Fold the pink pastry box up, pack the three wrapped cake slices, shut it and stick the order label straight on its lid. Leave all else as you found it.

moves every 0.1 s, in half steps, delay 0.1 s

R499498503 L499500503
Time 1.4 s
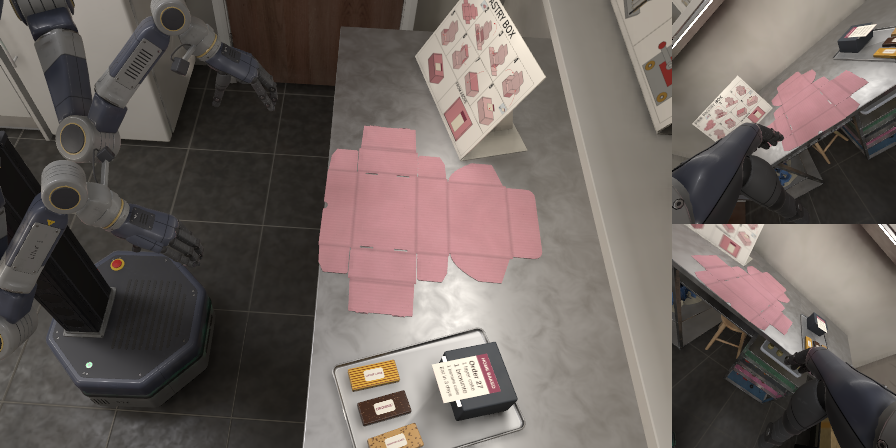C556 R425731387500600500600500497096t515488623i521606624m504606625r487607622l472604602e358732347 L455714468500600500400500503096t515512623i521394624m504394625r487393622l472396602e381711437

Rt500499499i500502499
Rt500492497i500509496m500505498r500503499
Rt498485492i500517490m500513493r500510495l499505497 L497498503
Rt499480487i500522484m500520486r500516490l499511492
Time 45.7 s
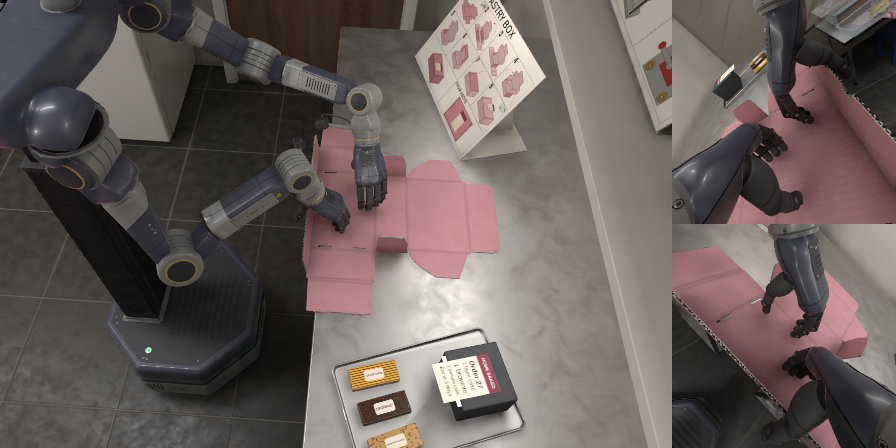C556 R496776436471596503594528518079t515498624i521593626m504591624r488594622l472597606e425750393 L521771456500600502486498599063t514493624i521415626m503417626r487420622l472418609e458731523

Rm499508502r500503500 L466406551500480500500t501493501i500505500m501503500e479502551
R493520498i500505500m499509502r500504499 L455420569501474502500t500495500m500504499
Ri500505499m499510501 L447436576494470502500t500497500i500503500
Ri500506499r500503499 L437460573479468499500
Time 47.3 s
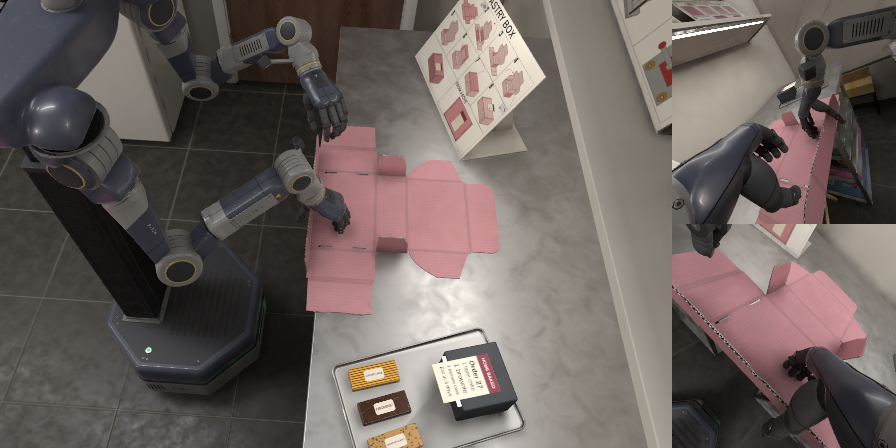C556 R496776436472596503594527518078t515500625i521598625m504589625r488589622l472591608e424750393 L496750483508594467446532578051t515486624i521420626m504421625r487420622l472418609e417752529

Rt500498500i500497500 L449520537462478493500
Ri500498500 L471558526469482495500
Rt500499500i500497500r500499500l500499501 L504584507485490499500
L532560500494496500500
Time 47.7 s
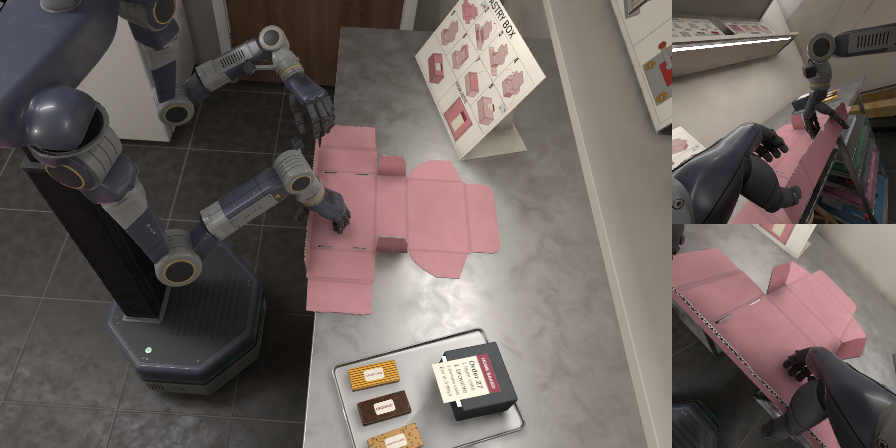C556 R496776436472596504595527518082t515498625i521599625m505591625r488589622l472590608e424750393 L490758488516584448438550561050t515486624i521420626m504421625r487420622l472418609e402756510

L546522500
L552502498
L551498494502500499500
L548498485
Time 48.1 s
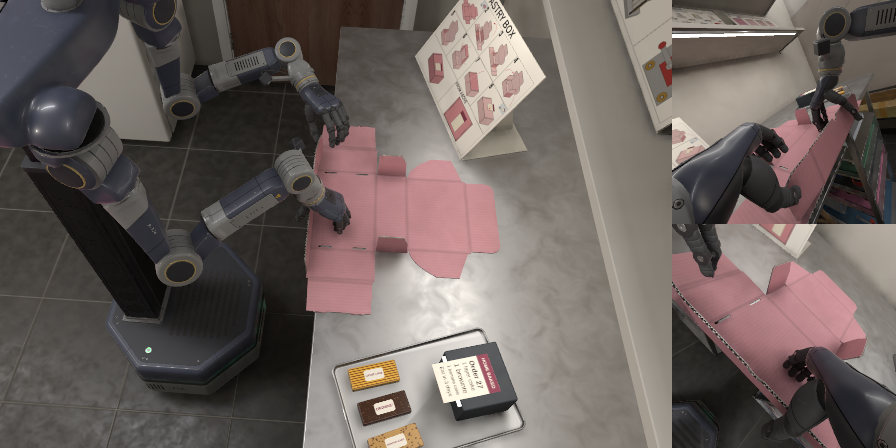C556 R496776436472596503595527518080t515498625i521598625m505589625r488588622l472589609e424750393 L501764487517583447438550560051t515486624i521420626m504421625r487420622l472418609e405756516

Ri500498501m499506501r500509500l500508497 L546498475e532492540
Rt500499500m499507501 L539498464
Rm499509501 L531498459
Rm499509501 L518498465
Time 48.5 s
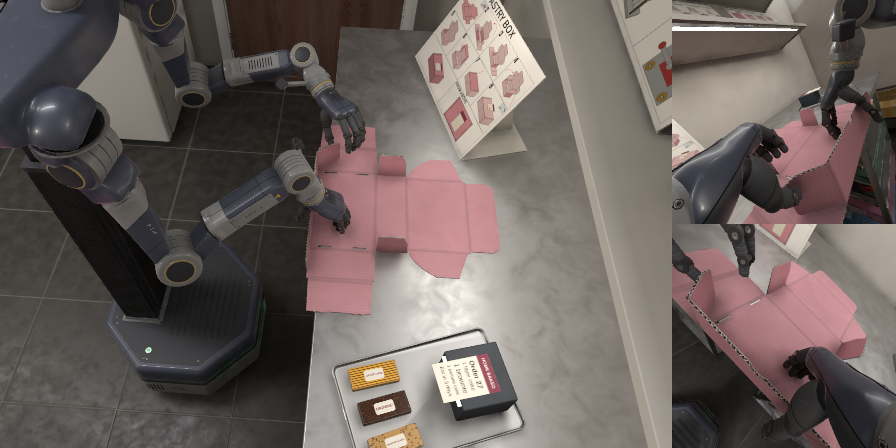C556 R496776436472596503595527518081t515498625i521598625m504590625r488596622l472596607e424750393 L510763481516584448438550560052t516487624i521420626m504421625r487420622l472418609e413754524

Ri500497501m499510500 L507500483t499498500
Ri500496501m499511500 Lt499497500
Rm499512500 L499500498
R500500500500500500500i500495501m499513500 Lt499497500
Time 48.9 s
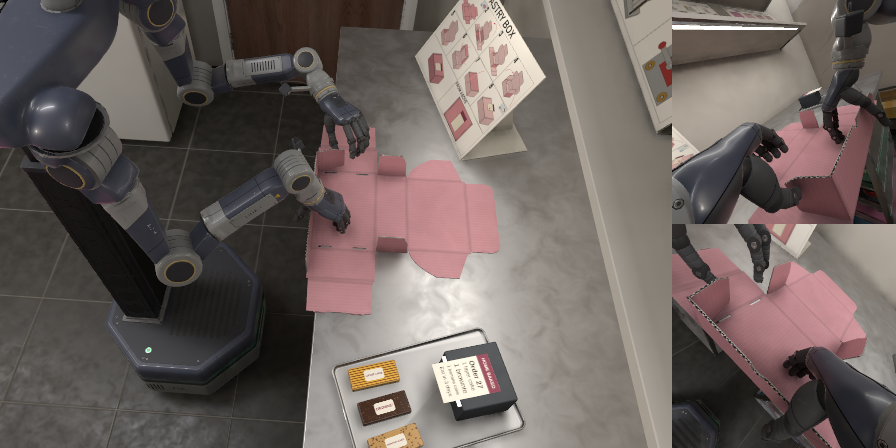C556 R496776436472596503595527518083t515497625i521599625m504591625r488597622l472597606e424750393 L511763478517584448438550560052t515487625i521420626m504421625r487420622l472418609e415753525

Ri500494501m499514500
R499502498i500498500 Lt500497500
Ri500501500m500505500
Ri500503499
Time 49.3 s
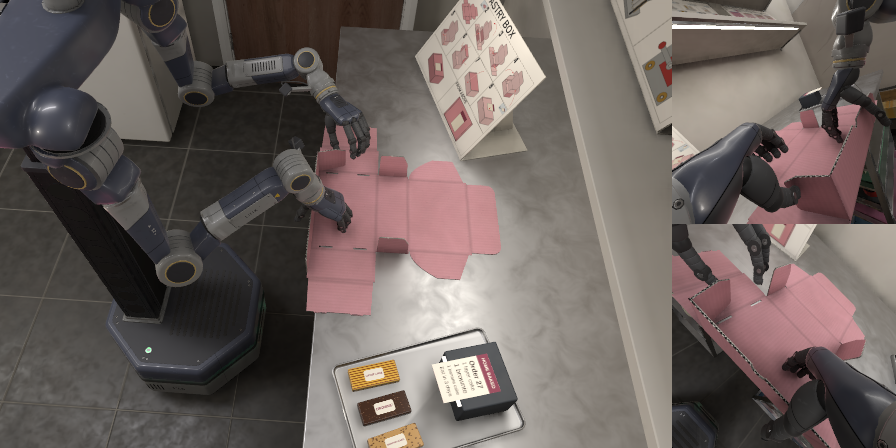C556 R496775436473596503595526518085t515497625i521594626m504600625r488597622l472597606e424751393 L512763478517583448438550560050t514485625i521420626m504421625r487420622l472418609e415753525

Rm500503500
R497506499m500502501 L500500500
R495516497500500506500m500501500 L499500503t501499499
R490528495498500513500 L500500506
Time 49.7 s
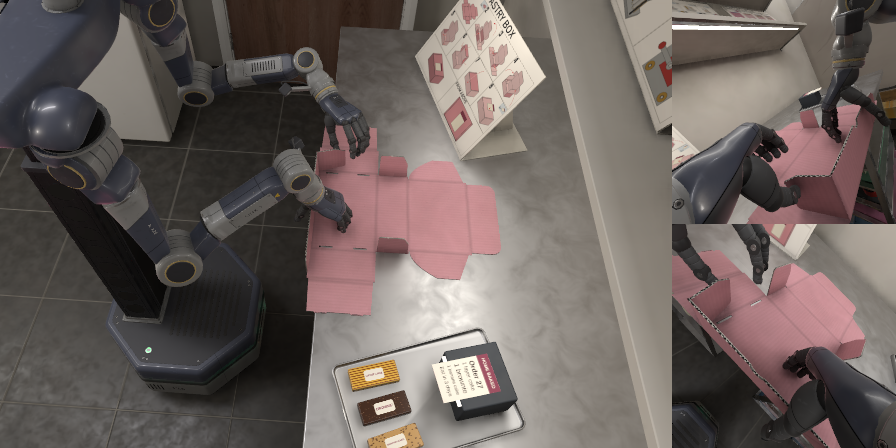C556 R496775436473596503595526518086t515497625i521596625m504599625r488597622l472597606e424751393 L512763478517583448438550560050t514485625i521420626m504421625r487420622l472418609e415753525

R488530495m499501501 L499500504
Rm499500503
Rm498500504
R486526496500500513500t500501499m498499504 Lt501500500
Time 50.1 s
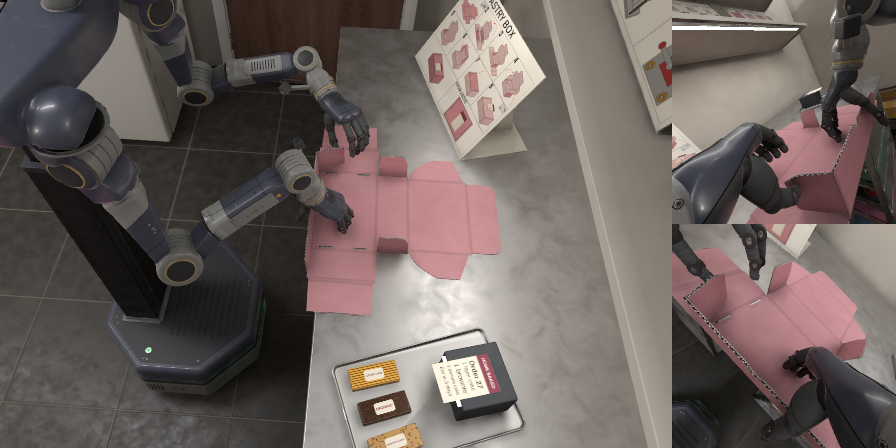C556 R497776436472596503595527518086t515497625i521596625m505599623r488597622l472597606e424750393 L511763479517583448438550560050t515485624i521420626m504421625r487420622l472418609e415753525

hold
Rm498499504 Lt500500501
L499500498
Rm498499504 L501500496
Rm498499504
L501500496
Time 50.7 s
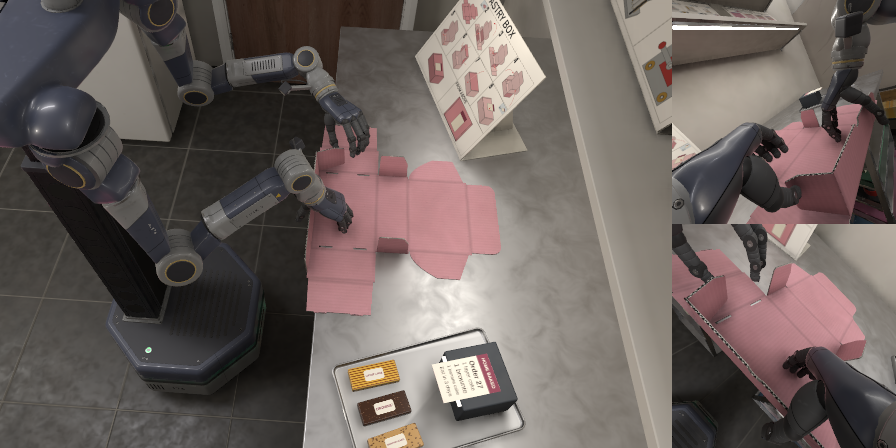C556 R497775436473596503595526519084t515498624i521596625m505598625r488597622l472597606e424750393 L512763479517583448438550560051t515486625i521420626m504421625r487420622l472418609e415753525

Rm498498504
hold
Lt500499500
Rm497498503 L504500486
L510500467
Rm497498502 L509500451
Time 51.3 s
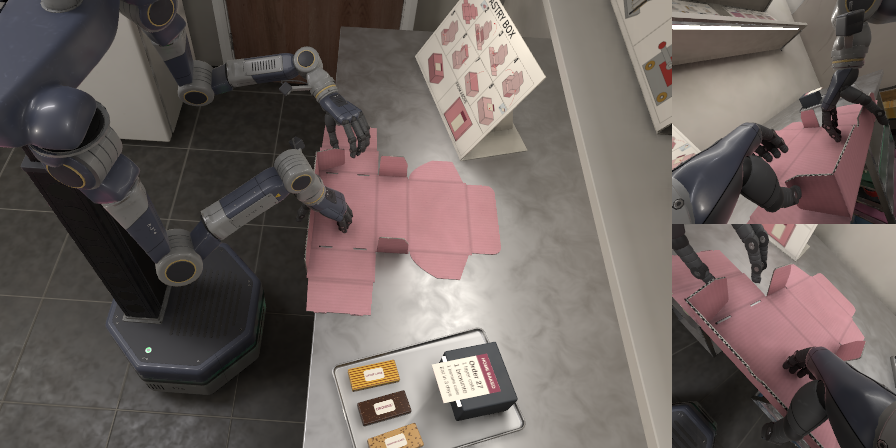C556 R497775436473596503595526519084t515498624i521596625m504597626r488597622l472597606e424750393 L512763478517583447438550560051t515486625i521420626m504421625r487420622l472418609e415753525

L501500445
L489498445
Rm498498502 L475498449
L464500455
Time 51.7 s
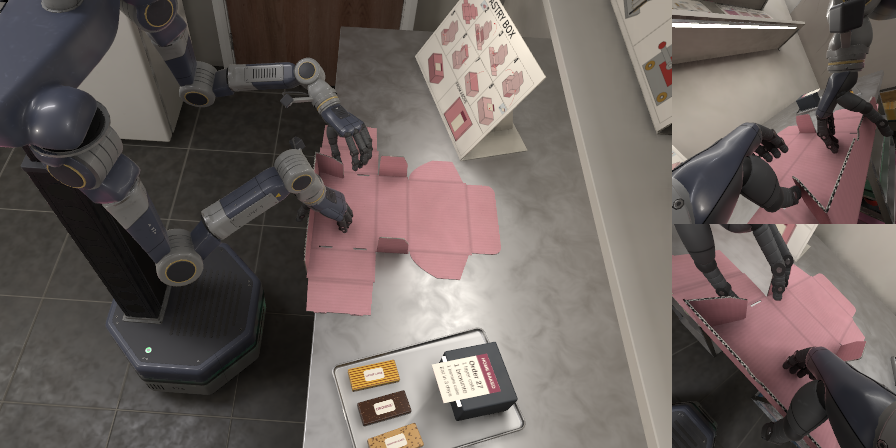C556 R497775436473596503595526519084t515498624i521596625m504597625r488597622l472597606e424750393 L512763466517584448438550560051t515486625i521420626m504421625r487420622l472418609e415754522

L459502463500500500500
Rt500500501m498497502 L462502474
L479500488
L507498502
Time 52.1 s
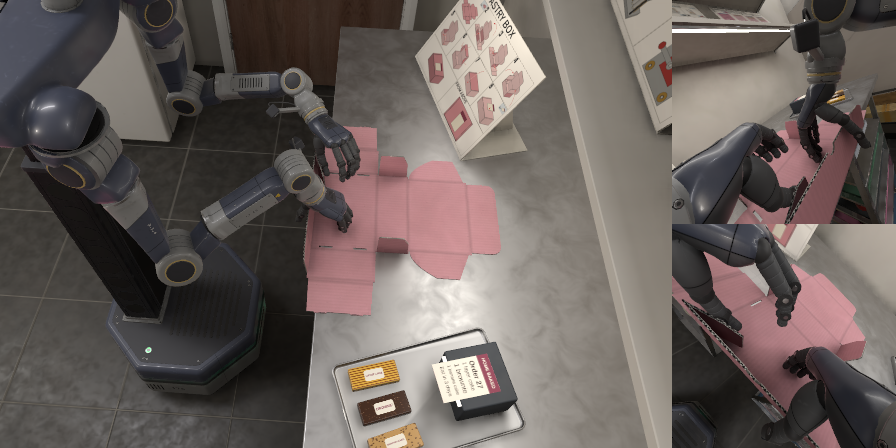C556 R497775436473596503595526519086t515496624i521596625m504598625r488597622l472597606e424750393 L504763460517583447438550560050t514485625i521420626m504421625r487420622l472418609e408755517

Rt499502501m498495503 L536500520t502500499
L548500537
L540500552
Rt500503500m498495503 L524498562t500501500
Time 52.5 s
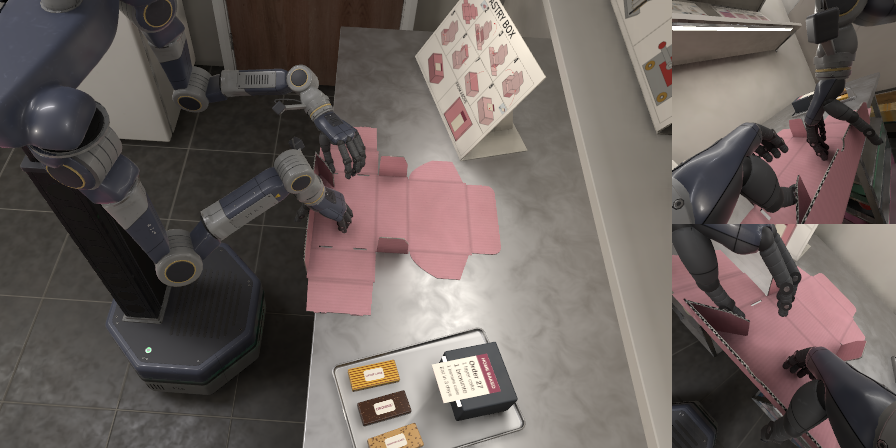C556 R497775436473596503595526519086t515496625i521596625m504597625r488597622l472597606e424750393 L511763466517584448438550560049t516485624i521420626m504421625r487420622l472418609e416754523

L506498565e502494520
Rm498495503 L496500552t499501501
Rt500501500 L495500525
hold
